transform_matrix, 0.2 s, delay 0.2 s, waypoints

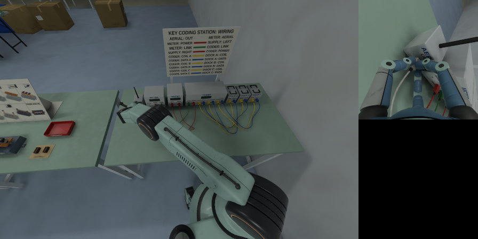R 690 391 54, 78 -12 -61, 17 -90 39, 4, tips 0 -15 145, 0 0 138, -14 7 145. Base. Head -11 56. Camera 37 196 767, 55 -11 -83, -19 -98 0
matrix: 0.600 0.168 0.782 0.690 0.410 -0.904 -0.120 0.391 0.687 0.393 -0.611 0.054; gripper: 0.004; thumb: 0.000 -0.015 0.145; index: 0.000 0.000 0.138; middle: -0.014 0.007 0.145
base: 0.000 0.000 0.000
head: -0.196 0.983

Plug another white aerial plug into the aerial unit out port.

matrix: 0.600 0.166 0.783 0.699 0.408 -0.905 -0.121 0.389 0.688 0.392 -0.610 0.053; gripper: 0.014; thumb: -0.001 0.009 0.130; index: -0.014 -0.008 0.127; middle: 0.014 -0.014 0.122
